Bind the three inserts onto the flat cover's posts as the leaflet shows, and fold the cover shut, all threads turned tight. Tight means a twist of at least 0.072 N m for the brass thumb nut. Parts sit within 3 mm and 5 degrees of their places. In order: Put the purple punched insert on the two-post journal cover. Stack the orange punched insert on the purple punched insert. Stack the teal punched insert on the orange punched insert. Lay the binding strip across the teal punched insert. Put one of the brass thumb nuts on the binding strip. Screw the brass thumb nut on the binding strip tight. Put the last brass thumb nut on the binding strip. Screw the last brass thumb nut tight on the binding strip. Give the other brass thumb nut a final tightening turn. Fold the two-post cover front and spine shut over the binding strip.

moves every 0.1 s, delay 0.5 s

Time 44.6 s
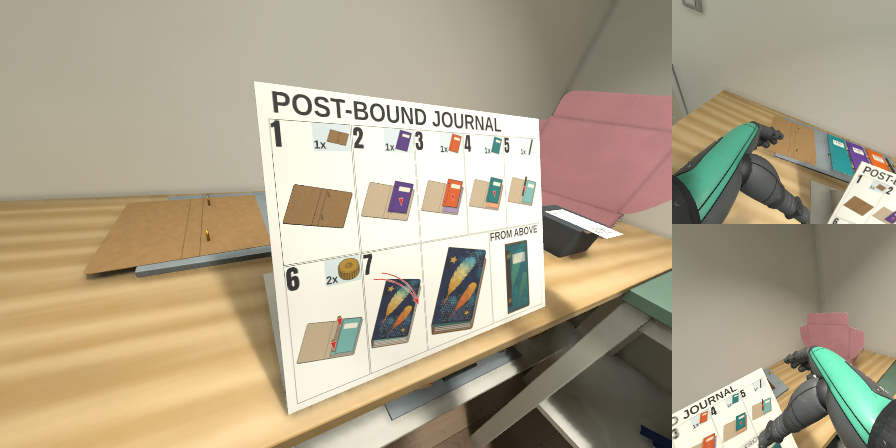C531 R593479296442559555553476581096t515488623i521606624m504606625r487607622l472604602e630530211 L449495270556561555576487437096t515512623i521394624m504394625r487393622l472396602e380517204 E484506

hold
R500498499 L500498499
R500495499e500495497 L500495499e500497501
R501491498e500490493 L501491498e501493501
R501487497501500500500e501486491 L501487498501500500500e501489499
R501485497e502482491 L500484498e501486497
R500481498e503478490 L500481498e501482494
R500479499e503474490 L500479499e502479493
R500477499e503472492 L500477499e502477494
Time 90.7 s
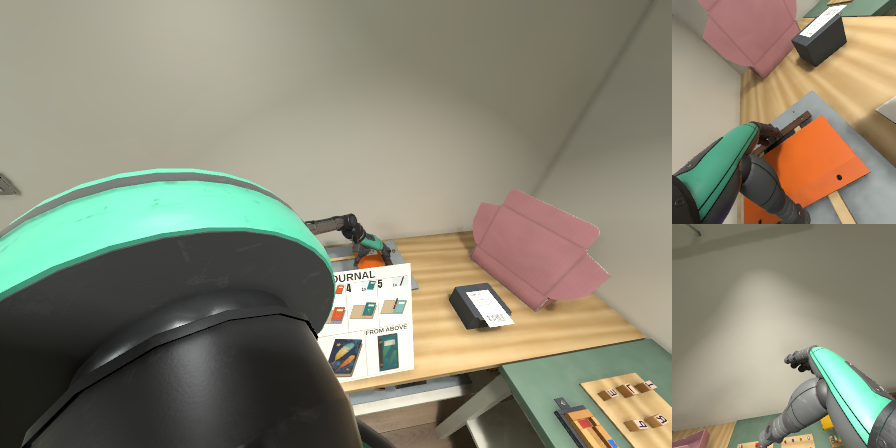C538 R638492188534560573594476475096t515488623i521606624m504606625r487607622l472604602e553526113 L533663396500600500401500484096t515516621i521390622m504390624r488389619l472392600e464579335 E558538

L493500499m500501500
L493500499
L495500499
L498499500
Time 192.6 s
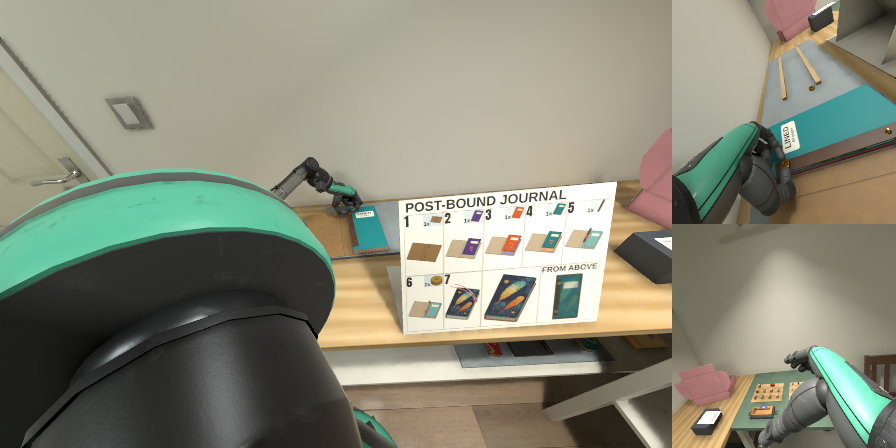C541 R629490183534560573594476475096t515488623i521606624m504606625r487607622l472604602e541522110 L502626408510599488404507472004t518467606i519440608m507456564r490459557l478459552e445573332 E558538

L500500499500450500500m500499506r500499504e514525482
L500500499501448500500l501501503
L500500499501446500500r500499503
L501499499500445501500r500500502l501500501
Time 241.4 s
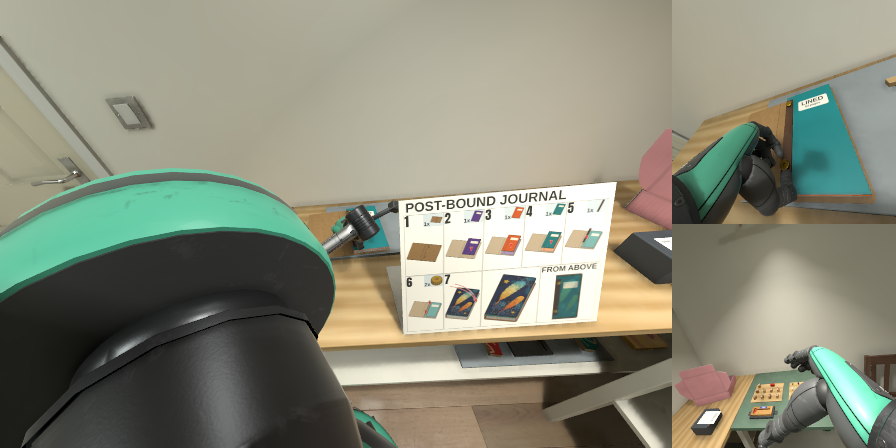C541 R629490183534560573594476475096t515488623i521606624m504606625r487607622l472604602e541523110 L505626373509599513544507411010t517471607i518435608m506457574r490460566l479461560e440596301 E558538

Li500505500
Li500505500
L500500500500501499500t500502499i500501499
L500500500500502499500t501499498i501503498m500500498r500500498l500500498
L500500500500505500500m500500497r500500497
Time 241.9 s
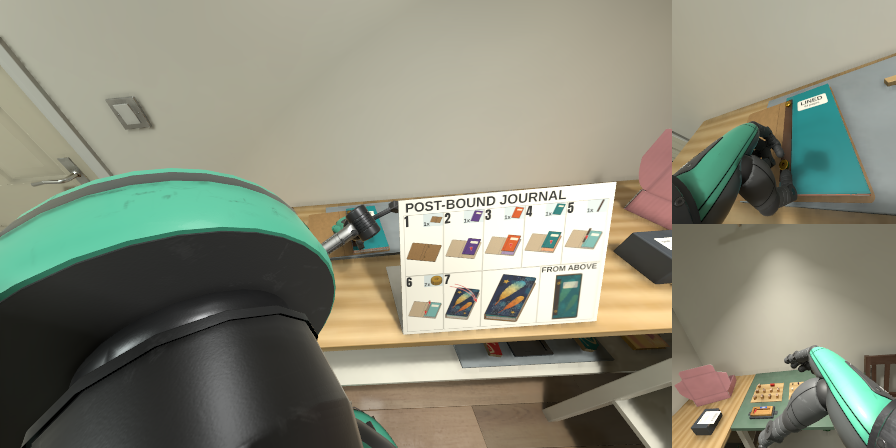C541 R629490183534560573594476475096t515488623i521606624m504606625r487607622l472604602e541523110 L505626373509599512544507410009t517470607i518436608m506457574r490460566l479461560e440596301 E558538

L500500500500511500500m500500497l500500497
L500500501500529500500t500497499i500504499m500500497r500500497
L500500502500547500500m500500497r500500497l500500498e452467499
L499500502500556500500t500496499i501505498m500500497l501499498
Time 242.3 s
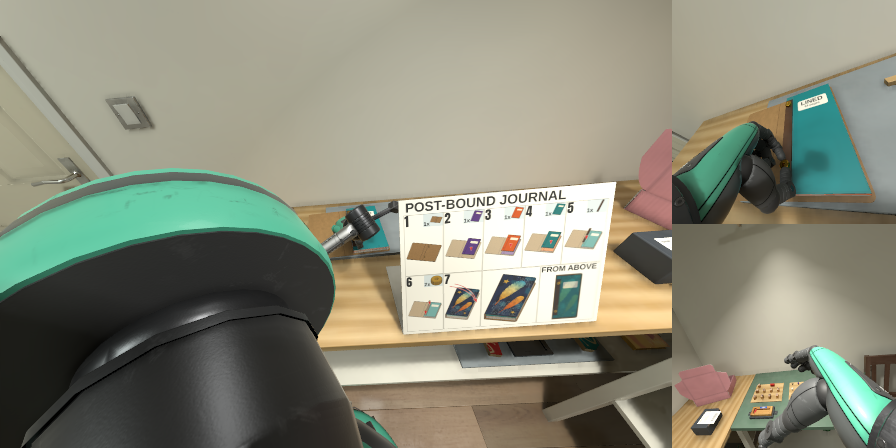C541 R629490183534560573594476475096t515488623i521606624m504606625r487607622l472604602e541523110 L505626373510599512543507410004t517468606i518440608m506457574r490460566l479461560e439596300 E558538

L499500502500557500500t500495498m500500497r500500497l501499498
L500500501500552500500i501507497m500500497l500499498
L501500501501546499500t500494498m500500497r500500497l500500498
L501500501500542499500m500500497r500499498l500500498
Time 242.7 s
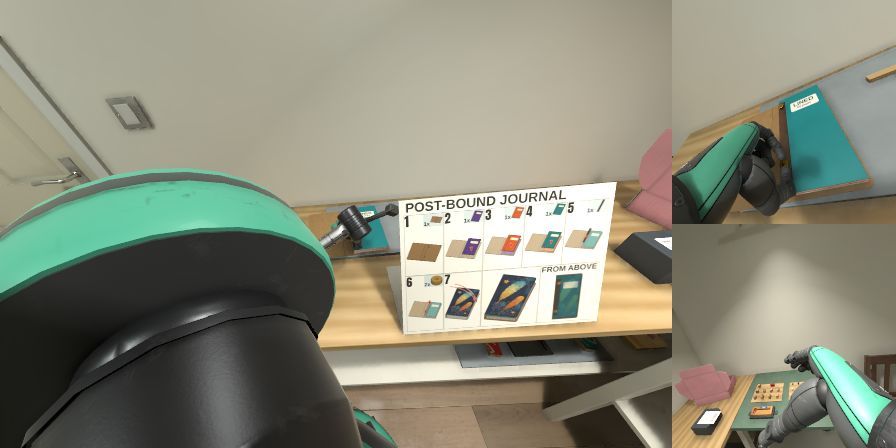C541 R629490183534560573594476475096t515488623i521606624m504606625r487607622l472604602e541523110 L505626373512599510523507403003t518467605i519441607m506456570r490460563l479460557e433593299 E558538

L500500502500540499500m500499498l500499498
L501500502500539500500
L501500501501542500500m500499499r499499499l500499499
L502501500500550499500
